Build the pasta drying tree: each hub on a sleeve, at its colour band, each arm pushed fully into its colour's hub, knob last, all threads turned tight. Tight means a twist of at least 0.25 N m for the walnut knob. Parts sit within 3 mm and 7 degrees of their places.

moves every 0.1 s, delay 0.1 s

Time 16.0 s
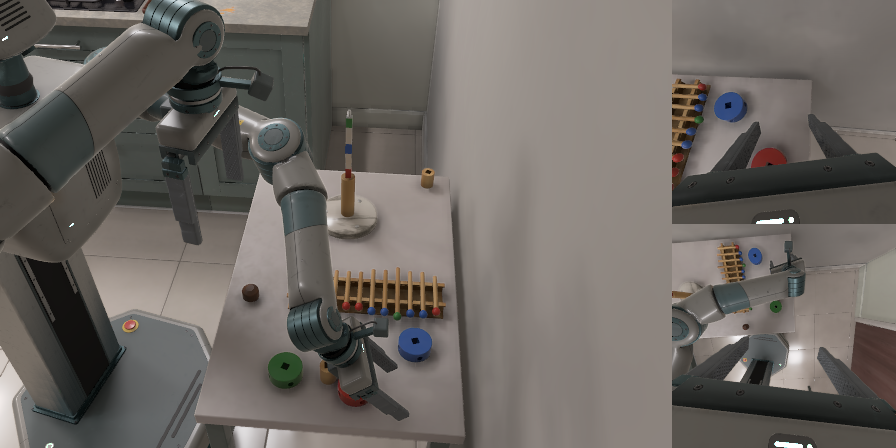C544 R459652418500600500470500405128e402611362 L530758410554584508514500401088e475678485

L492494504499501500500
L483490507499502500500
L475486509
L465485512500502501500
L456487513500502501500
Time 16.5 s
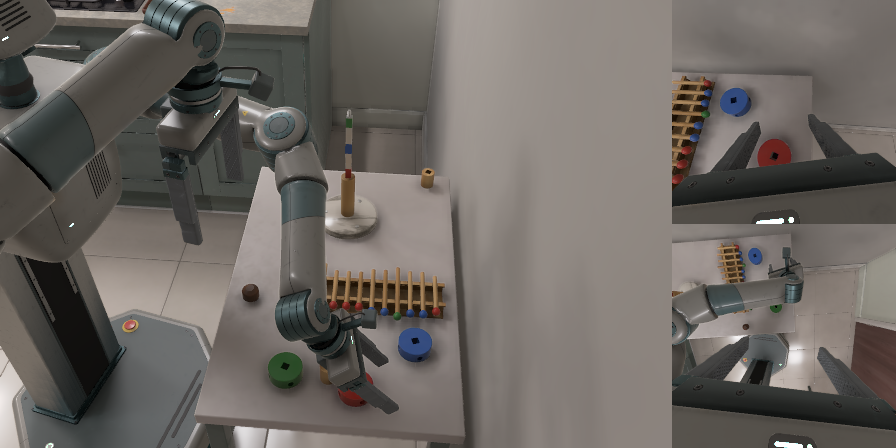C544 R459652418500600500470500404128e402611362 L524755412554584506512499401088e478674489

L457496513500502501500
L463507511500502500500
L477513508501502500500
L489514505
L496509502
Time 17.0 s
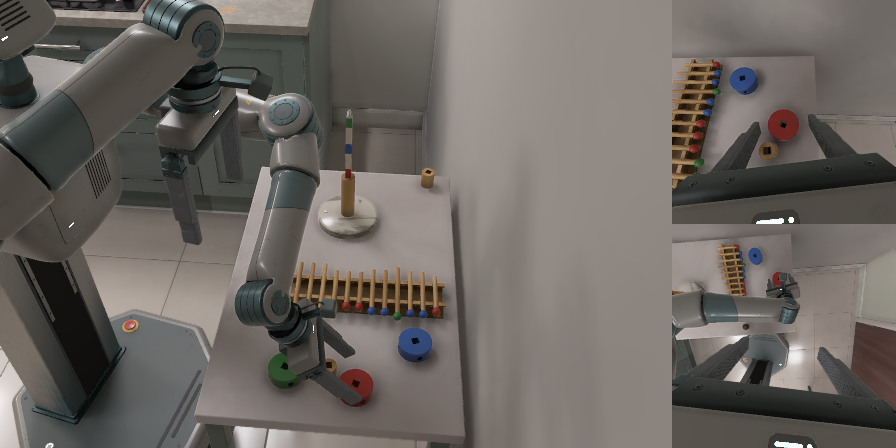C544 R459652418500600500470500405128e402611361 L509756416555584504509500400088e480670493

hold
L499501501
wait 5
L500498502
hold
hold
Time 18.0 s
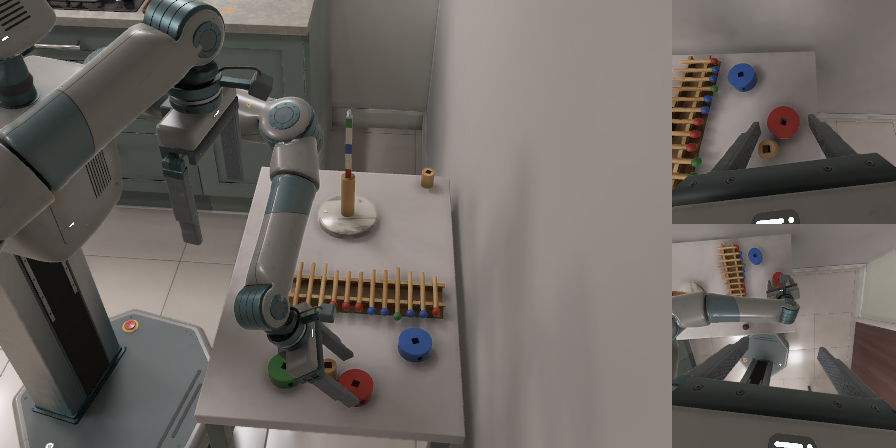C544 R459652418500600500470500404128e402611362 L508758416554584505508500400088e480672493

hold
L500503501
L501509502
L504517503
L508521503
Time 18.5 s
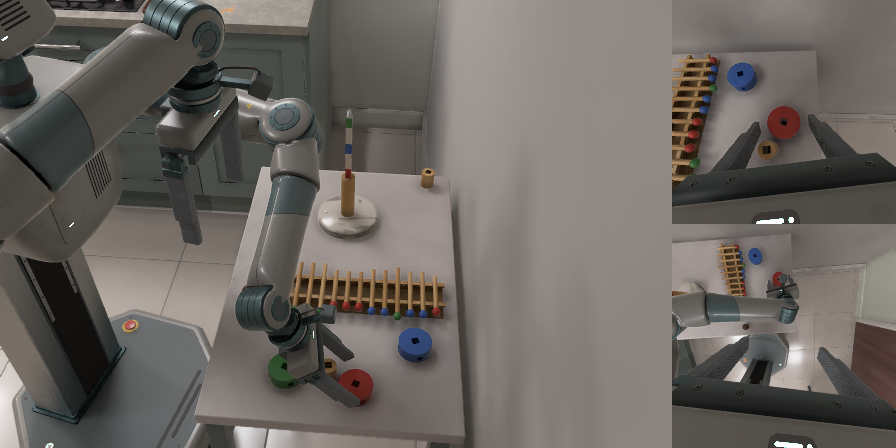C544 R459652418500600500470500404128e402611362 L509760417554584505508500400088e480672493

L510519503
L508515502
L505507502
hold
hold
